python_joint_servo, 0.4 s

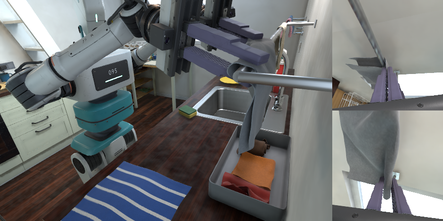R joints 107 30 -76 65 36 -68 -38, 775 -309 1379, 92 -29 -25, 24 -7 97, 18. L joints 123 0 -109 48 -80 23 -64, 738 -121 1391, 80 -57 -20, 16 -12 98, 3. Torso joints 397. Base. Camera 823 -566 1444, -52 73 -44, 83 55 -6
right.servo_j([1.875, 0.530, -1.329, 1.135, 0.622, -1.182, -0.662])
right.gripper.move(0.018)
left.servo_j([2.142, 0.008, -1.895, 0.846, -1.391, 0.399, -1.121])
left.gripper.move(0.003)
torso.move(0.397)
base.move(0.000, 0.000, 0.000)

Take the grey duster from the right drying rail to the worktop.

right.servo_j([1.877, 0.540, -1.325, 1.156, 0.626, -1.201, -0.654])
right.gripper.move(0.016)
left.servo_j([2.143, 0.008, -1.896, 0.848, -1.392, 0.400, -1.118])
left.gripper.move(0.005)
